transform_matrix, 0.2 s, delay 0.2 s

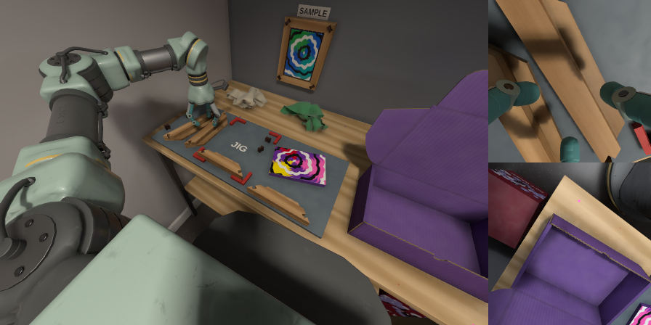R 319 -402 293, 0 0 -100, 0 100 0, 142, tips 0 -82 147, 71 41 147, -71 41 147. L 516 434 70, 0 -1 -100, -7 -100 0, 58, tips 0 37 147, 32 -18 146, -32 -18 146. Base. Head 29 50. Camera 92 37 491, 56 31 -77, 48 -88 0
right matrix: -1.000 0.002 -0.001 0.319 0.002 1.000 0.001 -0.402 0.001 0.001 -1.000 0.293; gripper: 0.142; thumb: 0.000 -0.082 0.147; index: 0.071 0.041 0.147; middle: -0.071 0.041 0.147
left matrix: 0.998 -0.066 0.002 0.516 -0.066 -0.998 -0.005 0.434 0.002 0.005 -1.000 0.070; gripper: 0.058; thumb: 0.000 0.037 0.147; index: 0.032 -0.018 0.146; middle: -0.032 -0.018 0.146
base: 0.000 0.000 0.000
head: 0.498 0.878

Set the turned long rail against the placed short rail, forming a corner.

right matrix: -1.000 0.002 0.000 0.318 0.002 1.000 0.002 -0.402 0.000 0.002 -1.000 0.293
left matrix: 0.996 -0.093 0.003 0.518 -0.093 -0.996 -0.003 0.436 0.003 0.003 -1.000 0.062
head: 0.497 0.877
